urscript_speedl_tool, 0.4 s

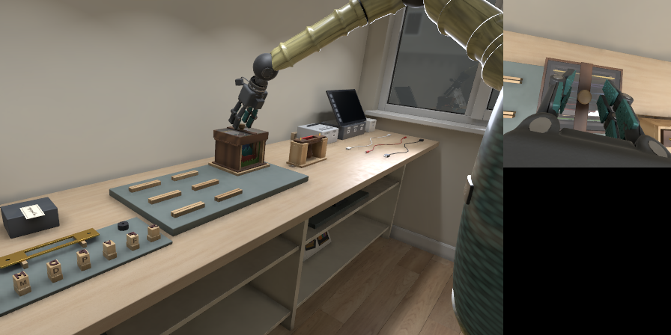R -24 229 1216, -32 87 39, 77 0 64, 50. Camera 424, 2 32 95, 100 -7 0

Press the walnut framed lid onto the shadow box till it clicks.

speedl(in_tool([-0.001, 0.002, -0.075, 0.00, 0.00, 0.00]), a=5)
rq_move(141)
